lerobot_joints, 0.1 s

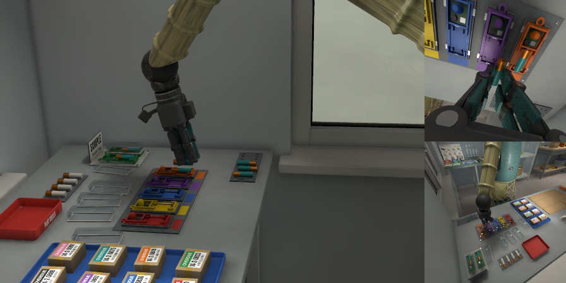R joints 125 4 -21 85 10 -54 146, 771 -451 77, -22 -5 -97, 17 -98 1, 13. Torso joints 510. Base. Camera 188 883 655, 34 -87 -35, -94 -35 -4
{"j1.pos": 125.1, "j2.pos": 3.6, "j3.pos": -20.7, "j4.pos": 85.2, "j5.pos": 10.5, "j6.pos": -53.6, "j7.pos": 146.3, "grip.pos": 12, "t1.pos": 510.0, "forward.pos": 0.0, "left.pos": 0.0, "turn_left.pos": 0.0}

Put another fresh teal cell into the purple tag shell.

{"j1.pos": 123.3, "j2.pos": 2.6, "j3.pos": -19.6, "j4.pos": 84.3, "j5.pos": 11.6, "j6.pos": -52.9, "j7.pos": 147.3, "grip.pos": 0, "t1.pos": 509.5, "forward.pos": 0.0, "left.pos": 0.0, "turn_left.pos": 0.0}
